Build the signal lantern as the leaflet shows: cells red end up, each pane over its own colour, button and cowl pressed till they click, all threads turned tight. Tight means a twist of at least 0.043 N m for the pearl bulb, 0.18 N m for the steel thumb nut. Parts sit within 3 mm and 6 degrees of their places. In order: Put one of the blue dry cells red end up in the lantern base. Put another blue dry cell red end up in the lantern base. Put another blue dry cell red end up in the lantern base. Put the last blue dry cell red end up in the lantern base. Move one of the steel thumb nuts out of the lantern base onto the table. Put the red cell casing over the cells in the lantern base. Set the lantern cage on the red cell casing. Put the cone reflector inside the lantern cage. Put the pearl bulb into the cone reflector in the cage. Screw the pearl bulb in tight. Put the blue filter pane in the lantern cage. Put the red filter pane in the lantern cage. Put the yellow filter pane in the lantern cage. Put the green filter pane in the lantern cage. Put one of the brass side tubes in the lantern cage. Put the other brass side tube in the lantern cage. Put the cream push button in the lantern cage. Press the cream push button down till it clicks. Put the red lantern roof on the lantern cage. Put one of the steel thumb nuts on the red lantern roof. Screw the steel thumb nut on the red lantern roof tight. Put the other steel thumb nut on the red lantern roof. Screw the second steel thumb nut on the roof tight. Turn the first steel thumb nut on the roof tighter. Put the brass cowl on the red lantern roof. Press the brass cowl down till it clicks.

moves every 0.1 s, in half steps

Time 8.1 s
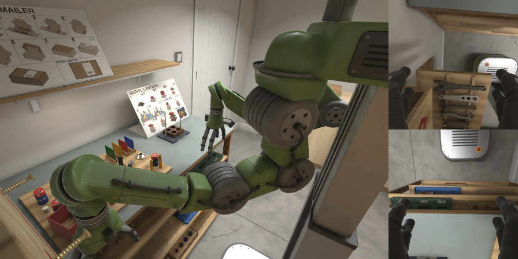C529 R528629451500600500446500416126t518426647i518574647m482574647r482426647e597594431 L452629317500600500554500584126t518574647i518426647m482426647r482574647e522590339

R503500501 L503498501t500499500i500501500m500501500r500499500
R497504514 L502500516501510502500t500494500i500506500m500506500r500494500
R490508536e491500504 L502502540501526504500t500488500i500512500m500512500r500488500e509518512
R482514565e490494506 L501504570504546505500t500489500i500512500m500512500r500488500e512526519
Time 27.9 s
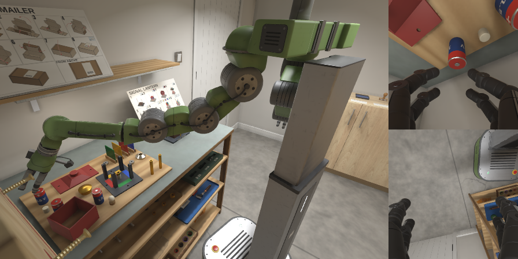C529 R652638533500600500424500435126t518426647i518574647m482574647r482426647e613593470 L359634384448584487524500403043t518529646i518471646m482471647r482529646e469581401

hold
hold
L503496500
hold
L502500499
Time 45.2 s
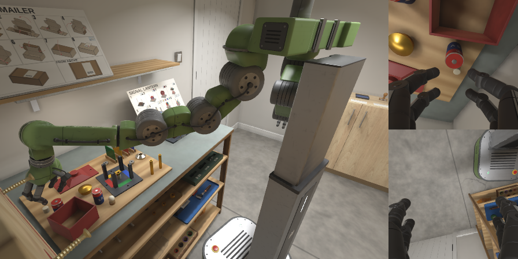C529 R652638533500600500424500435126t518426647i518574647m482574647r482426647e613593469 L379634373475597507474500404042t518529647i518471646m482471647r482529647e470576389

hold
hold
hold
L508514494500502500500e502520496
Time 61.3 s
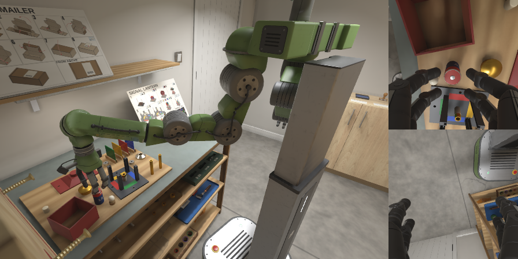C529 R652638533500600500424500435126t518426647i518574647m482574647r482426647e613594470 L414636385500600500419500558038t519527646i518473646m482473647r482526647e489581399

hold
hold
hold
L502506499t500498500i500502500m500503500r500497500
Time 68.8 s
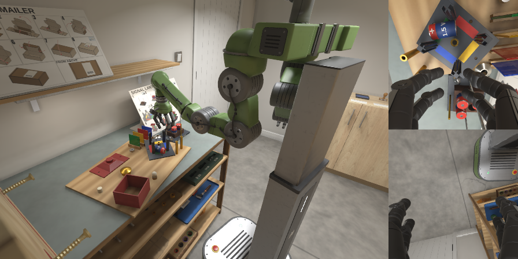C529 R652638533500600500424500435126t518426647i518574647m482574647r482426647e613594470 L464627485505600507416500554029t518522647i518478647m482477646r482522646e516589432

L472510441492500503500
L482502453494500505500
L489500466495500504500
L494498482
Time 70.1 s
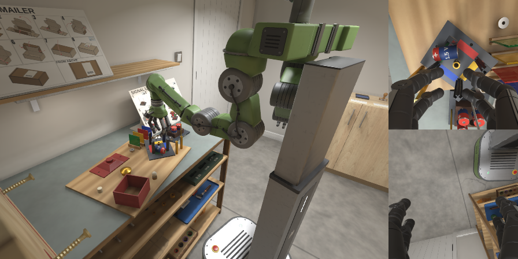C529 R652638533500600500424500435126t518426647i518574647m482574647r482426647e613594470 L460628476503600503416501554029t518522647i518478647m482477646r482522646e516589429

L490498497500514500500t500504500i500496500m500496500r500504500
L479496499498530501500t500505500i500495500r500505500
L466492498498544501500i500496500m500496500
L458490497498554501500
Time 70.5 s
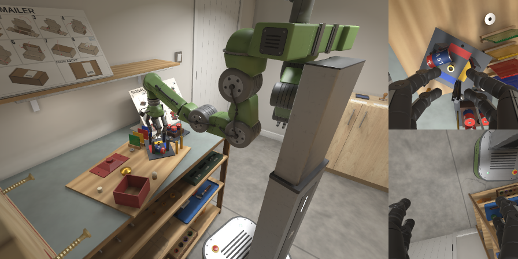C529 R652638533500600500424500435126t518426647i518574647m482574647r482426647e613594470 L455627476503600501431501572038t518527647i518473647m482474646r482527647e513587430

L451488495497560502500
L452490497497564502500
L452490497498564504500
L452488497498562504500
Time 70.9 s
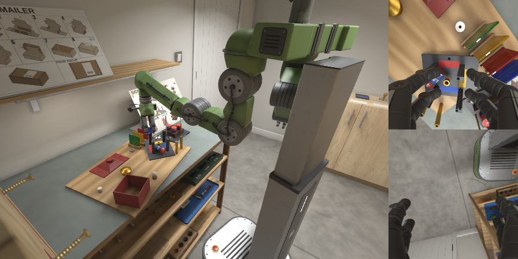C529 R652638533500600500424500435126t518426647i518574647m482574647r482426647e613594470 L444625475501600498469502595038t518527647i518473647m482473646r482527647e506581433

L458488497498556504500
L465490497500548503500
L475494497501536504500
L482496496500524503500
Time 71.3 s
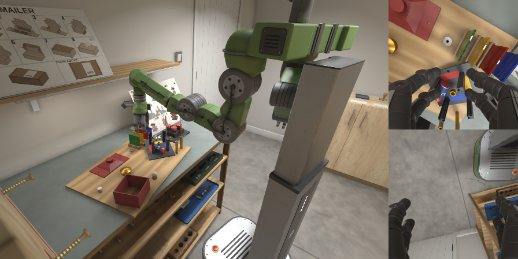C529 R652638533500600500424500435126t518426647i518574647m482574647r482426647e613594470 L437624475499600497500503600038t518527647i518473647m482473646r482527647e502577435

L492496499501514502500
hold
hold
hold
B497497500
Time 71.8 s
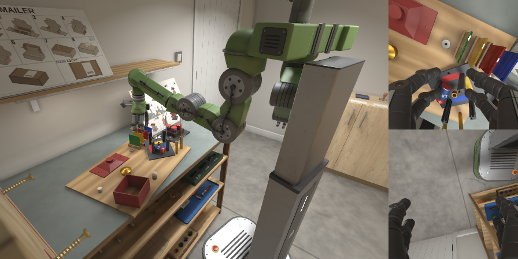C529 R652638533500600500424500435126t518426647i518574647m482574647r482426647e613594470 L436624475498600498504502600038t518527647i518473647m482473646r482527647e501577435

B487489500
B475478500
B466470500
B464468500
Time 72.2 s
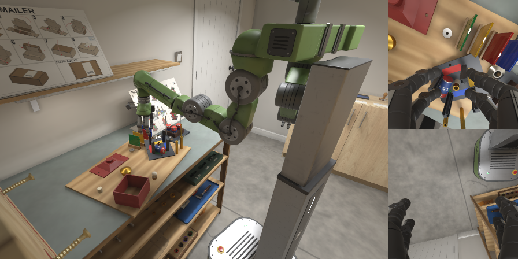C529 R662638531501600500424501435126t518426647i518574647m482574647r482426647e624594468 L446625473499600498504502600038t518527647i518473647m482473646r482527647e513577433

B468473500
B480483500
hold
hold
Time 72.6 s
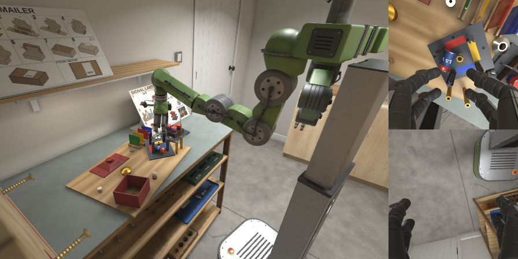C529 R678638529499600500424499435126t518426647i518574647m482574647r482426647e636594466 L463622471497600498504502600038t518527647i518473647m482473646r482527647e524577432

hold
hold
hold
hold
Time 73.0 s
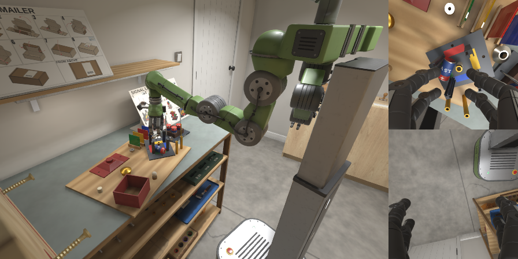C529 R673638530501600500424500435126t518426647i518574647m482574647r482426647e635594466 L457625472499600498504502600038t518527647i518473647m482473646r482527647e523577432

hold
hold
hold
hold
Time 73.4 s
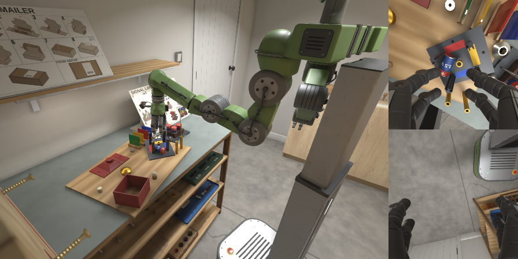C529 R675638530500600500424500435126t518426647i518574647m482574647r482426647e636594466 L460623472498600498504502600038t518527647i518473647m482473646r482527647e523577432

L511508484500514500500
L528512468500526503500
Re500498500 L541516455500536503500e543534467
L543516454500538503500e541540468
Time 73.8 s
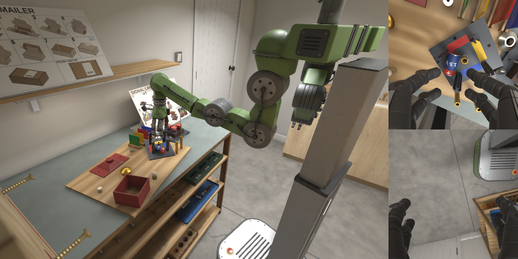C529 R675638530500600500424500435126t518426647i518574647m482574647r482426647e635594466 L463626467496600498519503598038t518527647i518473647m482473646r482527647e529580427

Re501500502 L533516462498534501500e533538474
L520514474498524501500e522524483
L510510487499514498500e511512491
Le503504498
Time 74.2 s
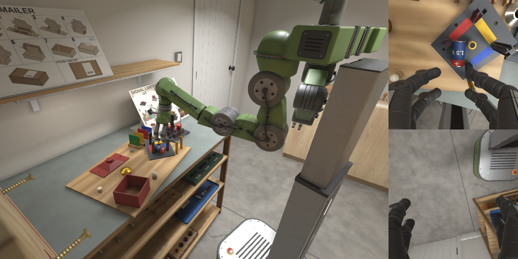C529 R675638530500600500424500435126t518426647i518574647m482574647r482426647e635595466 L468629461495600498537503593038t518527647i518473647m482473646r482527647e535586423

L502498499500500500500
hold
hold
L504506499
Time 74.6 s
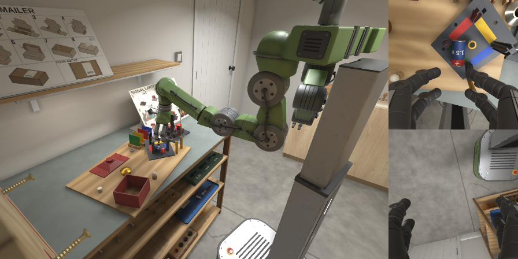C529 R675638530500600500424500435126t518426647i518574647m482574647r482426647e635595466 L468629461495600498537503593038t518527647i518473647m482473646r482527647e535586423

L503514500500498500500
L503512500
hold
hold
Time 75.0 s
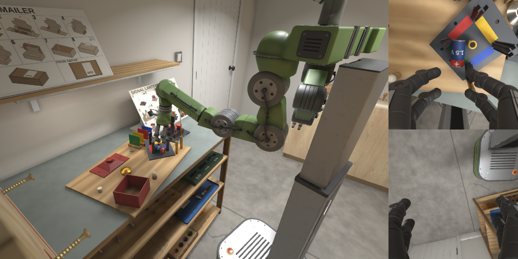C529 R675638530500600500424500435126t518426647i518574647m482574647r482426647e635595466 L468631461495600498536503593038t518527647i518473647m482473646r482527647e535587423

hold
L502500499
L500506500
L500510500
L500510500
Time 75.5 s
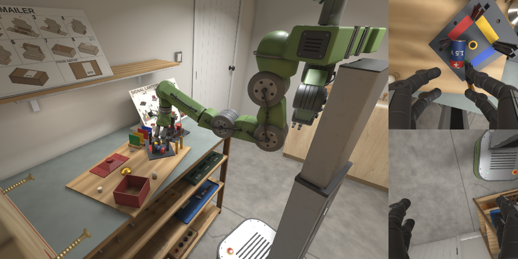C529 R675638530500600500424500435126t518426647i518574647m482574647r482426647e635595466 L468633462495600498536503593038t518527647i518473647m482473646r482527647e535588423

L500508500
L500508500
L503510500
L503510500
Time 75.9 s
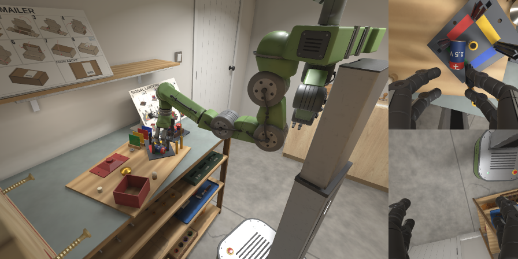C529 R675638530500600500424500435126t518426647i518574647m482574647r482426647e635595466 L468635462495600498536503593038t518527647i518473647m482473646r482527647e535589423

L502510499
L500510500
L500510500
L500510500
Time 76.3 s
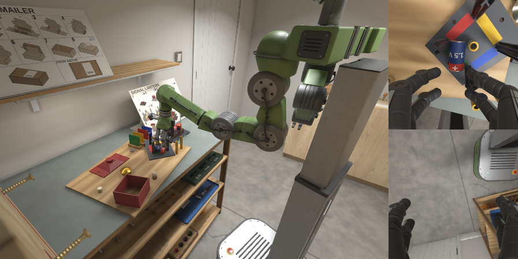C529 R675638530500600500424500435126t518426647i518574647m482574647r482426647e635595466 L468637462495600498536504593038t518527647i518473647m482473646r482527647e535590423

L500508500
L502508499
L502510499
L500510500
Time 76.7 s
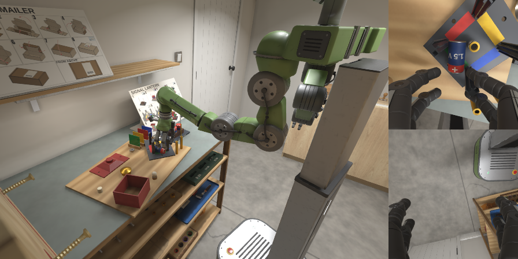C529 R675638530500600500424500435126t518426647i518574647m482574647r482426647e635595466 L468639462495600498536503593038t518527647i518473647m482473646r482527647e535592423

L500510500
L501508502
L502508499
L502502499
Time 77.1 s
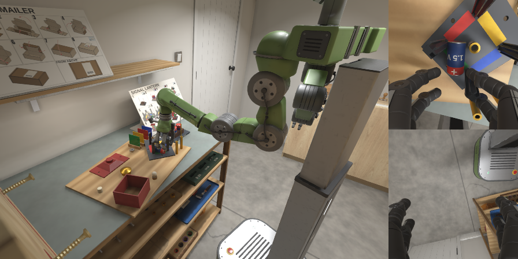C529 R675638530500600500424500435126t518426647i518574647m482574647r482426647e635595466 L468641463495600498536504593038t518527647i518473647m482473646r482527647e535593424

hold
hold
L500502500
L500506500
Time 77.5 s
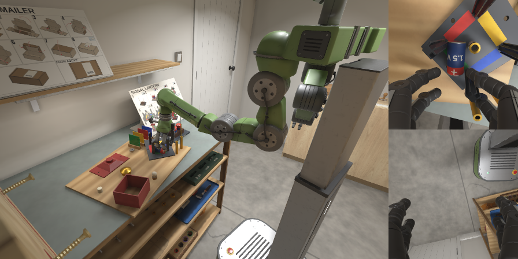C529 R675638530500600500424500435126t518426647i518574647m482574647r482426647e635595466 L468642463495600498536503593038t518527647i518473647m482473646r482527647e535593424

L500510500500502500500
L500510500
L502510499
L502510499
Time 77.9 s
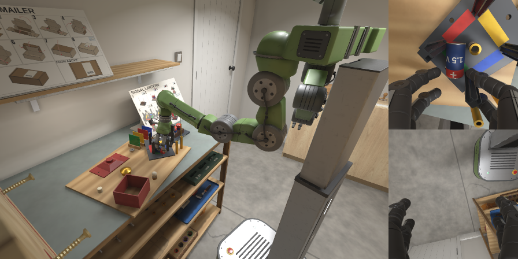C529 R675638530500600500424500435126t518426647i518574647m482574647r482426647e635595466 L468644463495600498537504593038t518527647i518473647m482473646r482527647e535594424

L502512499
L501510502
L501510502
L500510500
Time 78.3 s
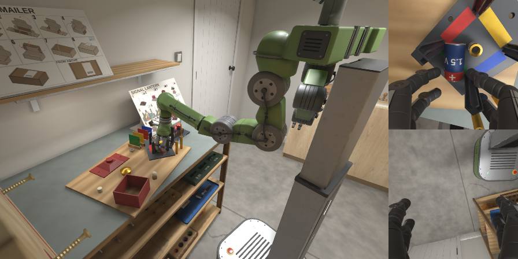C529 R675638530500600500424500435126t518426647i518574647m482574647r482426647e635595466 L468646463495600498537504593038t518527647i518473647m482473646r482527647e535595424

L500512500
L500510500
L502510499
L502510499
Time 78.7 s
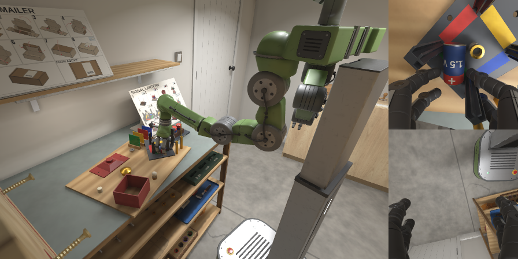C529 R675638530500600500424500435126t518426647i518574647m482574647r482426647e635595466 L468649464495600498537504593038t518527647i518473647m482473646r482527647e535596424

L500508500
L500504500
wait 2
L502498499
Lt500494500i500506500m500505500r500495500
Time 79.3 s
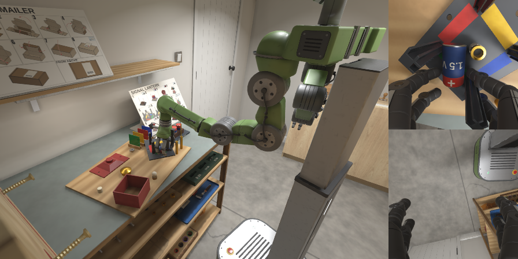C529 R675638530500600500424500435126t518426647i518574647m482574647r482426647e635595466 L467650464495600498537504593038t518527647i518473647m482473646r482527647e535597424

Lt500489500i500511500m500510500r500489500
Lt500489500i500511500m500511500r500488500
Lt500496498i500507497m500506498r500494498
Lt500490495i500517493m500512495r500488494
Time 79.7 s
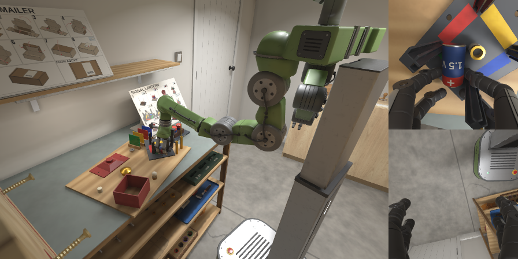C529 R675638530500600500424500435126t518426647i518574647m482574647r482426647e635595466 L467650464495600498537504593029t518521648i518477648m482483646r482517646e535597424

Lt500484492i500526488m500519491r500482490
Lt500482493m500517492r500483492
Lt500480493i500527489m500513495r500487495
Li500528488r500492498
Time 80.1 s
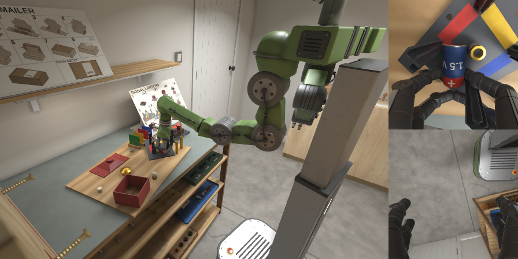C529 R675638530500600500424500435126t518426647i518574647m482574647r482426647e635595466 L467650464495600498537504593027t518521646i518479646m482494641r482506640e535597424

hold
Lt500480492
L502492499i500528489r500490495
L502482496
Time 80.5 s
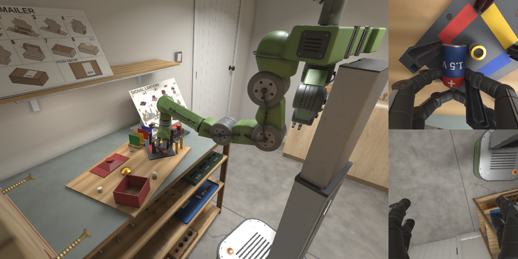C529 R675638530500600500424500435126t518426647i518574647m482574647r482426647e635595466 L467650464495600498537504593026t518521646i518479646m482494642r482506641e535597424

L502474496
L502470496
L502476496
hold
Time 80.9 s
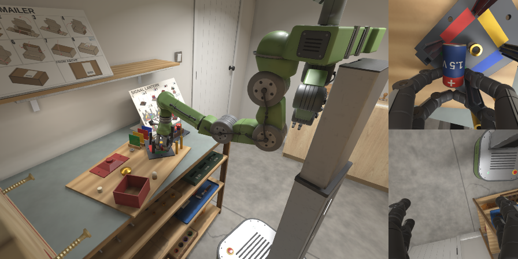C529 R675638530500600500424500435126t518426647i518574647m482574647r482426647e635595466 L468645463495600498537504593027t518521646i518479646m482494642r482506641e535594424

hold
L502498499
hold
L503490498
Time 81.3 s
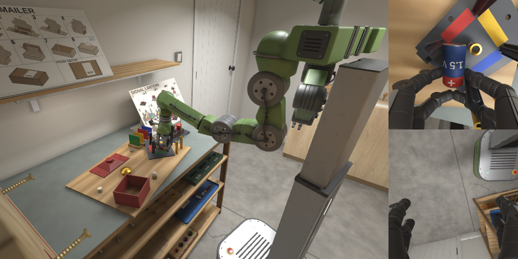C529 R675638530500600500424500435126t518426647i518574647m482574647r482426647e635595466 L468644463495600498537504593027t518521646i518479646m482494642r482506641e535594424

L502478496
L502470496
L504468495
L505466496
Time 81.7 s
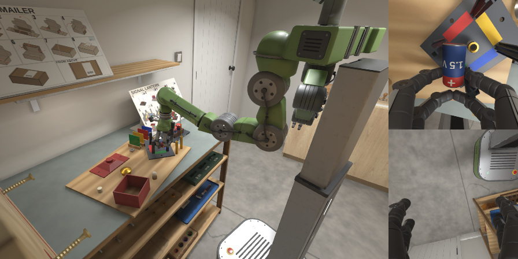C529 R675638530500600500424500435126t518426647i518574647m482574647r482426647e635595466 L468639463495600498537503593027t518521646i518479646m482494642r482506641e535592424

L503466498
L503466498
L505468496
L504468495
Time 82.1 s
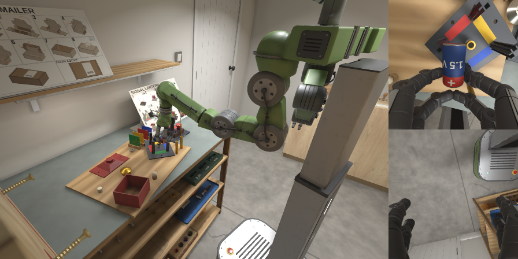C529 R675638530500600500424500435126t518426647i518574647m482574647r482426647e635595466 L469632462495600498537503593027t518521646i518479646m482494642r482506641e535589424

L504468495
L505468496
L505470496
L503476498
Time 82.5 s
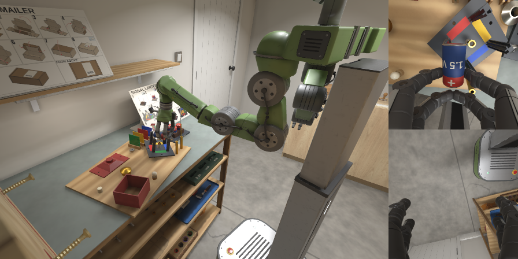C529 R675638530500600500424500435126t518426647i518574647m482574647r482426647e635595466 L469626462495600498537503593027t518521646i518479646m482494642r482506641e535585423

hold
L502496499
hold
hold
L510500520500484497500e491506512
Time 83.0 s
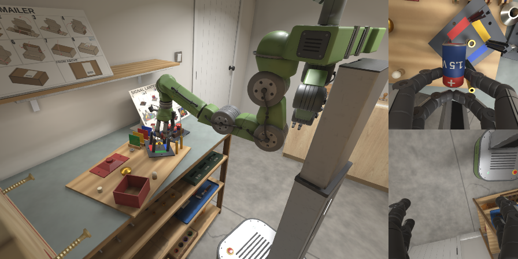C529 R675638530500600500424500435126t518426647i518574647m482574647r482426647e635595466 L469626462495600498537503593027t518521646i518479646m482494642r482506641e535584423

L520500543501466494500e485508527
L529500564500448490500
L537498575499436486500
L545498579501432482500
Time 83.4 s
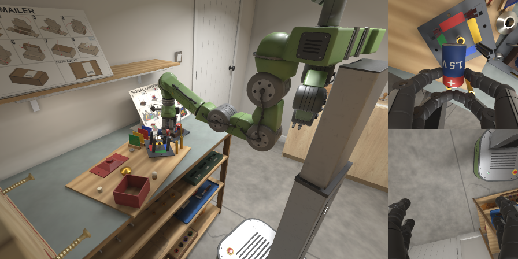C529 R675638530500600500424500435126t518426647i518574647m482574647r482426647e636595467 L475626473503600497505503600027t518521646i518479647m482494642r482506641e532585430

L550498575503430480500e487488533
L554498570507430480500e497490520
L556496566510430480500e506498511
Re500500500 L556502563513430480500e509526505
